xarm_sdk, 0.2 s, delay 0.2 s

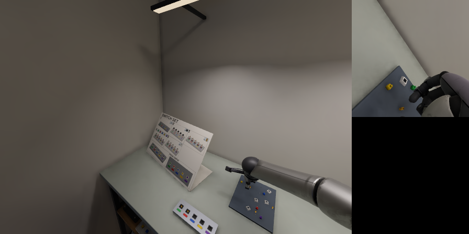R 620 -304 40, -5 -7 -100, 84 -55 -1, 14, tips 14 20 91, 14 58 92, 5 37 62, -8 34 55. Base. Camera 144 5 562, 93 7 -36, 7 -100 0
arm.set_servo_cartesian([620.0, -304.4, 40.2, -179.6, 4.9, 57.0])
arm.set_gripper_position(153)
arm.move_thumb(14.0, 20.3, 90.6)
arm.move_index(14.0, 58.2, 92.1)
arm.move_middle(5.0, 36.6, 62.0)
arm.move_ring(-8.5, 33.9, 55.4)
base.move(0.0, 0.0, 0.0)

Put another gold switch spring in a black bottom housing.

arm.set_servo_cartesian([629.8, -326.5, 31.2, -179.9, 4.9, 56.9])
arm.set_gripper_position(154)
arm.move_thumb(14.5, 20.3, 90.5)
arm.move_index(13.9, 57.8, 92.0)
arm.move_middle(4.8, 36.8, 61.4)
arm.move_ring(-8.5, 33.8, 55.5)
base.move(0.0, 0.2, 0.0)
